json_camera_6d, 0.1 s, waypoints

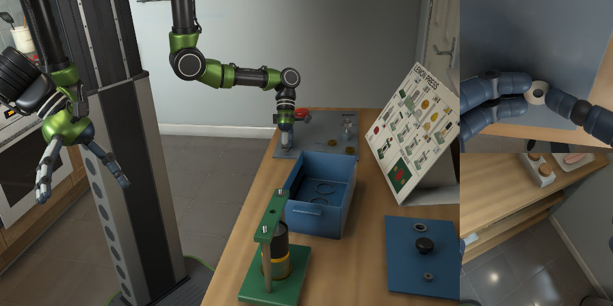R -250 58 736, 36 90 -25, -71 9 -70, 126, tips 0 -75 146, 12 74 147, -12 74 147. L 196 -11 1462, 9 88 47, -20 47 -86, 11, tips 0 15 128, 12 -12 130, -12 -14 131. Base. Camera 707, -9 -88 -47
{"right": {"position": [-0.250, 0.058, 0.736], "rotation": [0.612, -0.425, -0.666, -0.706, 0.085, -0.703], "gripper": 0.126, "thumb": [0.000, -0.075, 0.146], "index": [0.012, 0.074, 0.147], "middle": [-0.012, 0.074, 0.147]}, "left": {"position": [0.196, -0.011, 1.462], "rotation": [0.975, 0.013, -0.223, -0.203, 0.475, -0.856], "gripper": 0.011, "thumb": [0.000, 0.015, 0.128], "index": [0.012, -0.012, 0.130], "middle": [-0.012, -0.014, 0.131]}, "base": [0.000, 0.000, 0.000]}

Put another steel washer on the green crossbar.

{"right": {"position": [-0.250, 0.058, 0.736], "rotation": [0.612, -0.424, -0.668, -0.706, 0.088, -0.703], "gripper": 0.126, "thumb": [0.000, -0.075, 0.146], "index": [0.012, 0.074, 0.147], "middle": [-0.012, 0.074, 0.147]}, "left": {"position": [0.196, -0.022, 1.455], "rotation": [0.974, 0.007, -0.227, -0.203, 0.475, -0.856], "gripper": 0.000, "thumb": [0.000, 0.013, 0.127], "index": [0.012, -0.010, 0.129], "middle": [-0.012, -0.011, 0.130]}, "base": [0.000, 0.000, -0.001]}
